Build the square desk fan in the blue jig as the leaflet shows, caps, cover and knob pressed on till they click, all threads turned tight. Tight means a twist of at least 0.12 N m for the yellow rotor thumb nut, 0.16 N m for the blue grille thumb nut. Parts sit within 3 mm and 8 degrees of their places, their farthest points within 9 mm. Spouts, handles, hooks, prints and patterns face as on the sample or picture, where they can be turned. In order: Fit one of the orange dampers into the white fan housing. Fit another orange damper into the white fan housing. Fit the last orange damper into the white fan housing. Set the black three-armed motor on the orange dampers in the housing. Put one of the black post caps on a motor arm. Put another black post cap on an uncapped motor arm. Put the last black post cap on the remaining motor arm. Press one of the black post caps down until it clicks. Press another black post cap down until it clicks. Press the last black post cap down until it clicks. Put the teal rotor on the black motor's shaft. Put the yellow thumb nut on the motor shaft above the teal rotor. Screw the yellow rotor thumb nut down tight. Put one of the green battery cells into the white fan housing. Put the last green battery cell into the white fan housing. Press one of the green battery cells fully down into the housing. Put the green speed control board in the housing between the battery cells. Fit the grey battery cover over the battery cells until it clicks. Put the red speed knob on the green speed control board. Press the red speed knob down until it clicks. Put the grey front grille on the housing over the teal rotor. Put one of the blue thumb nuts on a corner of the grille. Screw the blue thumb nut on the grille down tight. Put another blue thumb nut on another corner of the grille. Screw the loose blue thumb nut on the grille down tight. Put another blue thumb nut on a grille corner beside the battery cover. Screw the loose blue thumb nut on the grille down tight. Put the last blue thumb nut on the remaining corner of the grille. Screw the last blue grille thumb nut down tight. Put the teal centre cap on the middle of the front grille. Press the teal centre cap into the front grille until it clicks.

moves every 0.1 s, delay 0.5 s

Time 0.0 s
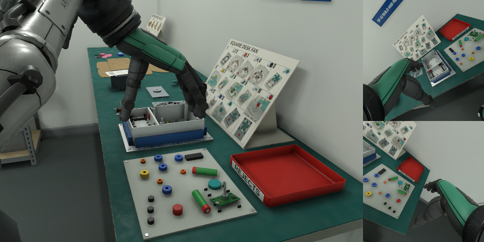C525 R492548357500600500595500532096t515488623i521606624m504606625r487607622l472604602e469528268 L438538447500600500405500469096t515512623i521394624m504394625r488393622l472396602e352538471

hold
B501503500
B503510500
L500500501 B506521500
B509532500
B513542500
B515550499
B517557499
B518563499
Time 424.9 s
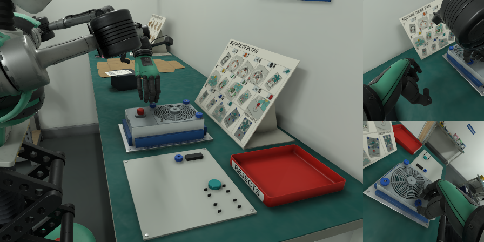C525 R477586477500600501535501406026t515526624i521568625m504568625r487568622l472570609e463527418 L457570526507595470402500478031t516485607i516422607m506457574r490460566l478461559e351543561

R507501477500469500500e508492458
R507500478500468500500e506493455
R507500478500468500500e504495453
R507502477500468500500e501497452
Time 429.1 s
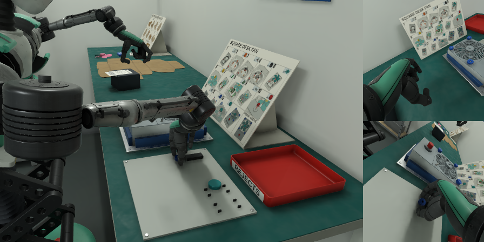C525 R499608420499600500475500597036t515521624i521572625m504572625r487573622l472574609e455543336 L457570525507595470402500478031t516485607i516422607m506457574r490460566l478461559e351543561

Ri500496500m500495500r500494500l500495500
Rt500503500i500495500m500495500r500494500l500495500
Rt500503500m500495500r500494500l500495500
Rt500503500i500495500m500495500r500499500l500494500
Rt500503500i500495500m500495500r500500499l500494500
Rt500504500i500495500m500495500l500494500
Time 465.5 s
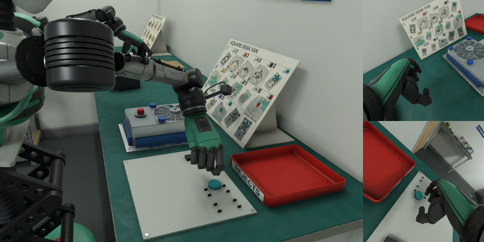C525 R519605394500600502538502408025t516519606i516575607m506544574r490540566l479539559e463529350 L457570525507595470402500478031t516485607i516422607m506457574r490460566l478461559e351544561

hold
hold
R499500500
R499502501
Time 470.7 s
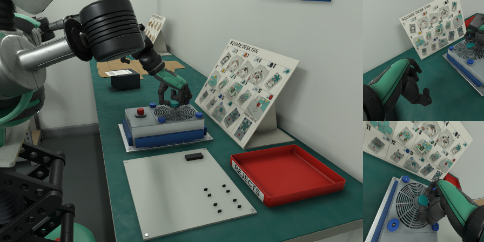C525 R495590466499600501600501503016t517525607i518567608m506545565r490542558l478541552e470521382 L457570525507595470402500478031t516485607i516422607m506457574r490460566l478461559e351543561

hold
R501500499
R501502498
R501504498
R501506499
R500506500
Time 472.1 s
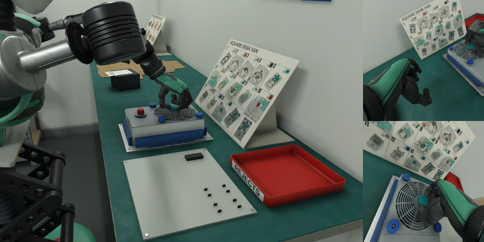C525 R496593466499600501600501503015t517525606i517567608m506544567r490541560l478540554e470522382 L457570526507595470402500478031t516485607i516422607m506457574r490460566l478461559e351543561

R500491500
R500493500
R500496500
hold
hold
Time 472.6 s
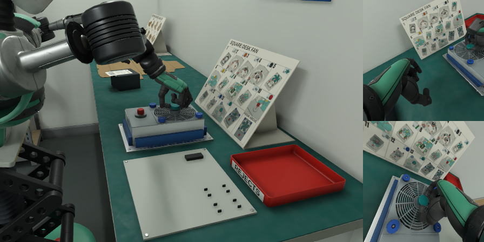C525 R496592466499600501600501503015t517525606i517567608m506544567r490541560l478540554e470522382 L457570526507595470402500478031t516485607i516422607m506457574r490460566l478461559e351543561

hold
hold
hold
R499500500
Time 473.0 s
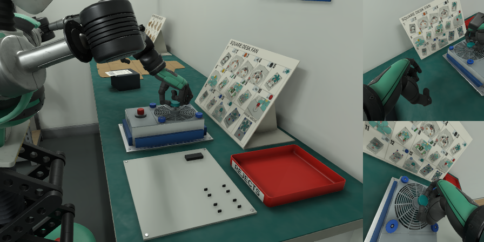C525 R496590466499600501600501503015t517525606i517567608m506544567r490541560l478540554e470521381 L457570526507595470402500478031t516485607i516422607m506457574r490460566l478461559e351543561

R499501500
R499503500
R499505500
R499506500
R500506500
R500504500
R500502500
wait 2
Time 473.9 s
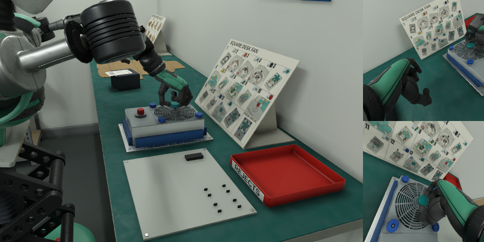C525 R496591466499600501600501503015t517525606i517567608m506544567r490541560l478540554e470522382 L457570526507595470402500478031t516485607i516422607m506457574r490460566l478461559e351543561

hold
Rt499500500i500498499
Rt501500500i500499500
Rt500499500i500501500
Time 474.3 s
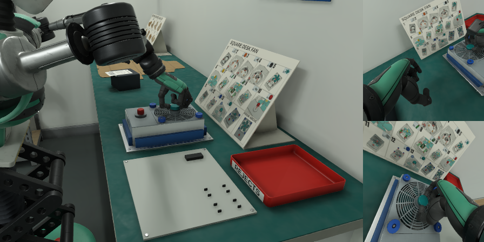C525 R496593466499600501600501503015t517525606i517567608m506544567r490541560l478540554e470523382 L457570526507595470402500478031t516485607i516422607m506457574r490460566l478461559e351543561

Rt500498500i500502500
Rt500497500i500502500
Rt500497500i500503500
Rt499496500i499505500m500500503r500500502l500500502
Rm500500505r500499504
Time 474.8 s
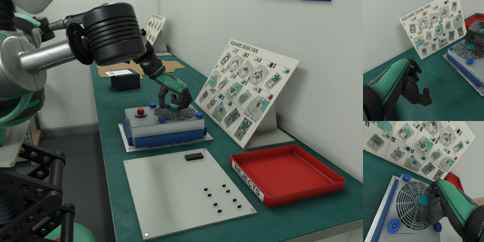C525 R496593466499600501600501503016t517525607i517568608m506544567r490541560l478540554e470523382 L457570526507595470402500478031t516485607i516422607m506457574r490460566l478461559e351543561

Rm500500505r500499505
Rm500500504r500499503l501500502
R500499499r500500502
R500496499r500500502
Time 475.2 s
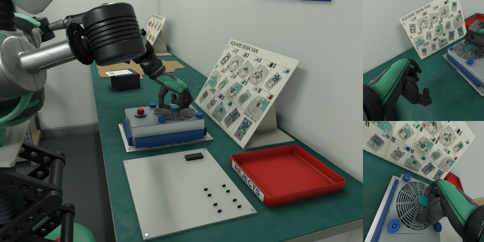C525 R496593466499600501600501503020t517522607i517570608m506544567r490541560l478540554e470523382 L457570526507595470402500478031t516485607i516422607m506457574r490460566l478461559e351543561

R500491500m500500501l500500502e498494499
R499485500e497492500
R499481500e496489498
R500482500l500499501
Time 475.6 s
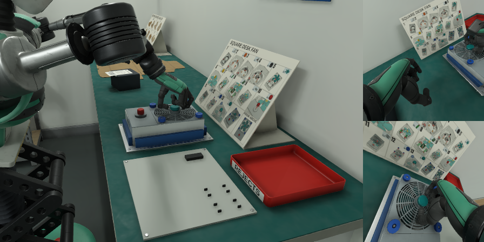C525 R496593466499600501600501503025t516519607i516574608m506544572r490540564l478540557e470523382 L457570526507595470402500478031t516485607i516422607m506457574r490460566l478461559e351543561

R501483500
R500488500
R500493500
R500497500
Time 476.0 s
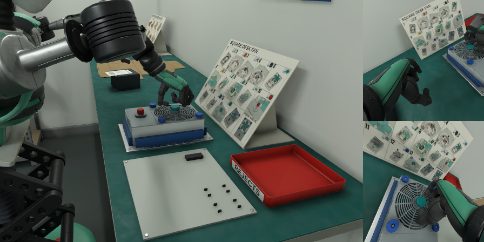C525 R496589466499600501600501503025t516519607i516574608m506544574r490540566l478540559e469520381 L457570526507595470402500478031t516485607i516422607m506457574r490460566l478461559e351543561

hold
hold
Rt504502501i500503501m500500501
Rt525515504i500518507m500499515r500499505l501500501
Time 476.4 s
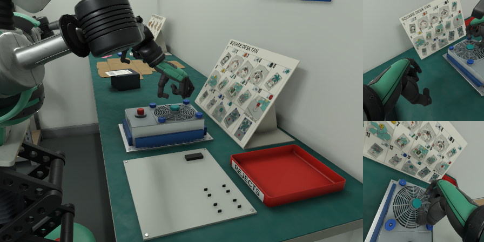C525 R496583466499600501600501503025t516519607i516574608m506544574r490540566l478539560e468518380 L457570526507595470402500478031t516485607i516422607m506457574r490460566l478461559e351543561

Rt545535497i503545504m498529545r499507532l500500514
Rt546554483i505554494m497581544r494547553l493523540
Rt524562469i508542487m499601513r494592533l483564536
Rt497553468i508522488m501576486r494591501l479577511
Rt486532479i506511490m501532482l487559486
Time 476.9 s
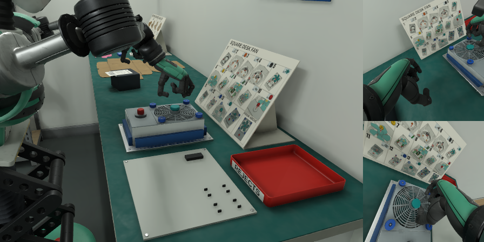C525 R496583466499600501600501503025t519520607i516577609m506543575r490540566l478539560e468518380 L457570526507595470402500478031t516485607i516422607m506457574r490460566l478461559e351543561

Rt490513491i502502498m500507494r499515491l497521489
Rt495495505i494479516m499479512r500495504l500505495
Rt494479513i491445529m499432515r502452517l502484510
Rt483464514i492420522m501404482r506412494l510443510
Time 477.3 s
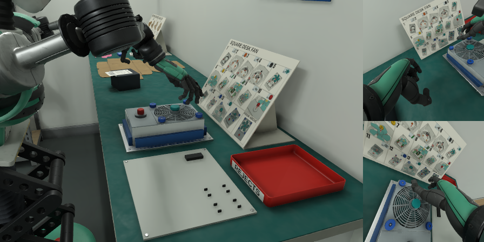C525 R496583466499600501600501503037t572581588i522635605m504631619r485607620l467580605e468518380 L457570526507595470402500478031t516485607i516422607m506457574r490460566l478461559e351543561

Rt472456503i498428506m503424455r506418460l517424481
Rt472463494i501459497m502466455r504454447l514443460
Rl510479462
Rt490488498i500496499m500499493r501499488
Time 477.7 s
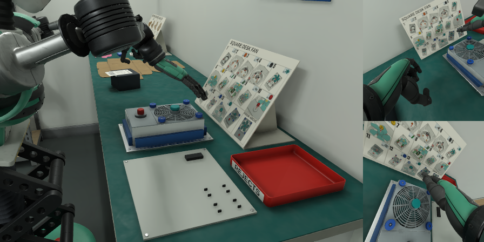C525 R496583466499600501600501503017t558599578i522629611m504634617r483632609l460617590e468518380 L457570526507595470402500478031t516485607i516422607m506457574r490460566l478461559e351543561

Rt495498497i500497499l501500495
R499501500t497498498
R498504500r500500499
R497507500
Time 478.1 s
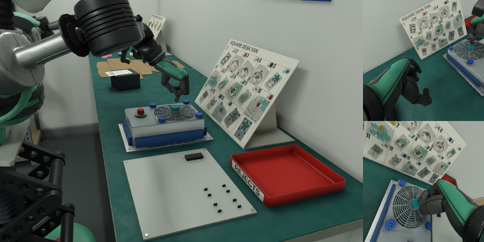C525 R496583466499600501600501503000t530551584i517550625m506544578r490541573l476539569e468518380 L457570526507595470402500478031t516485607i516422607m506457574r490460566l478461559e351543561

R497509500
R498511500
R499511500
R500511500
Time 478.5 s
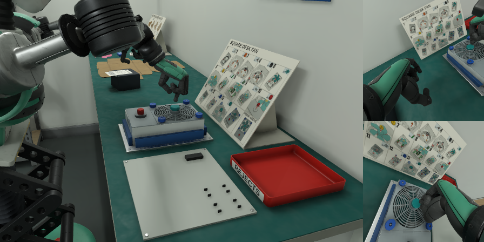C525 R495583466499600501600501503000t521544581i517548624m506544575r490540567l478539560e468518381 L457570526507595470402500478031t516485607i516422607m506457574r490460566l478461559e351543561

R499514500
R499517500
R499519500499499502500
hold
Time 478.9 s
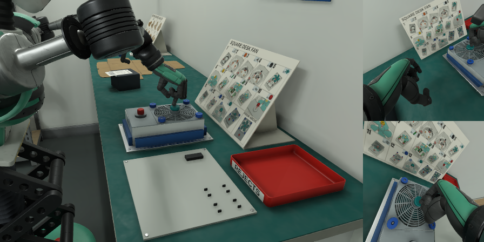C525 R495587466500600501600500503000t521544580i517546624m506544575r490540566l478539560e469519381 L457570525507595470402500478031t516485607i516422607m506457574r490460566l478461559e351543561

R498519500t500501500i499503501
Ri499507502
hold
Ri498509503
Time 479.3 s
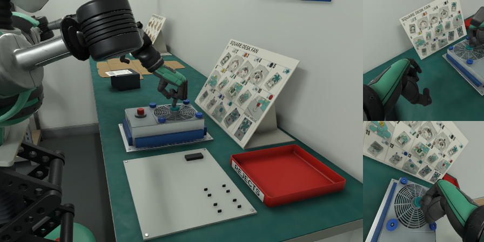C525 R495587466501600502600499502000t521543580i518544623m506544575r490540566l478539560e469520381 L457570525507595470402500478031t516485607i516422607m506457574r490460566l478461559e351543561

R497517500
R497514501i498510503
R498508501i499508503e499497504
R498500500498500502500i499508503e498495504
R499491500i499508502
R500482500i499507502
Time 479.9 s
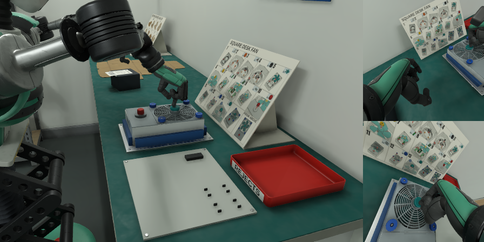C525 R496587466501600502600499503000t521543581i518544623m506544575r490540566l478539560e469520381 L456570525507595470402500478031t516485607i516422607m506457574r490460566l478461559e351543561

R501477500i499502500
R500482499i500499500
R499490500i500497499
hold
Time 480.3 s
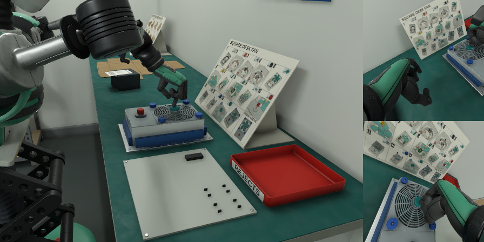C525 R495587466499600501600501503000t521544580i517549625m506544575r490540566l478539560e469519381 L457570526507595470402500478031t516485607i516422607m506457574r490460566l478461559e351544561

hold
hold
hold
R500497499 Lt499505507i499494508
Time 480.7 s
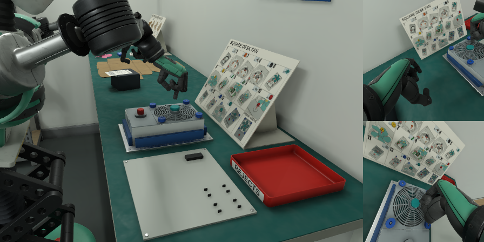C525 R495580466499600501600501503000t521544580i517549625m506544575r490540566l478539560e468517380 L457570525507595470402500478031t516485607i516422607m506457574r490460566l478461559e351544561

R499493498 Lt499509514i499489517
R497488492 Lt501509514
R494484485 Lt500505508
R491481474e492490473
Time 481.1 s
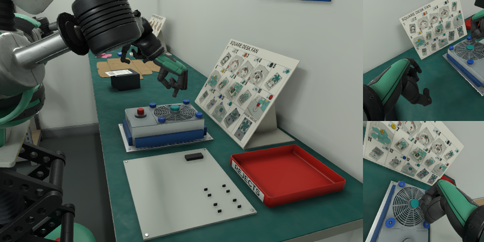C525 R495579466499600500600501503000t521544580i517548624m506544575r490540566l478539560e468516380 L457570526507595470402500478031t516485607i516422607m506457574r490460566l478461559e351544561

R488481466 Lt499501501
R485481459
R484483456
R486485459
